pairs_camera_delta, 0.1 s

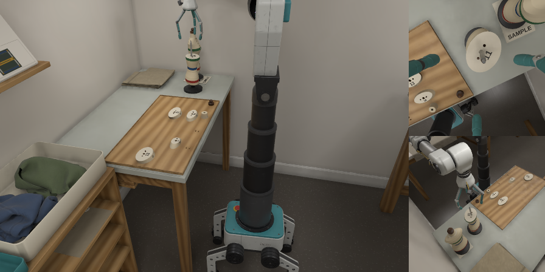R -73 -573 1809, 3 84 55, 96 -19 22, 120, tips 0 -67 199, 57 33 199, -57 33 199. Base. Camera 1652, -3 -84 -55

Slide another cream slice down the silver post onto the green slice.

position x=-16 y=+32 z=-57 rotation rx=-1.2 ry=-1.5 rz=-2.2 grip=+12 thumb thumb_x=+0 thumb_y=-5 thumb_z=+0 index index_x=+5 index_y=+3 index_z=+0 middle middle_x=-5 middle_y=+3 middle_z=+0 | base forward=+0 left=+0 turn_left=+0.0
